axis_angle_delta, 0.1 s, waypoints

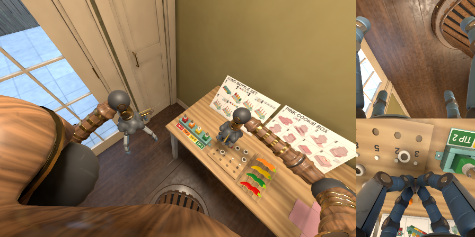R 543 -169 133, 0 0 -100, 92 40 0, 13, tips 0 -17 178, 16 0 179, 0 16 179, -17 -1 179. L 365 340 268, -1 0 -100, 0 -100 0, 195, tips 0 110 179, 110 0 179, 0 -110 179, -110 0 179. Base. Camera 103 22 936, 53 16 -83, 29 -96 0

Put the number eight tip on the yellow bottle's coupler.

right position: 1.1 2.7 0.9; rotation: 0.87 -0.29 0.39 0.3; gripper: 0.0; thumb: 0.0 0.6 -0.3; index: -0.9 0.0 -0.4; middle: 0.0 -0.9 -0.5; ring: 0.9 0.0 -0.5
left position: 0.0 0.0 0.0; rotation: -0.24 -0.97 0.07 0.1
base: 0.0 0.0 0.0
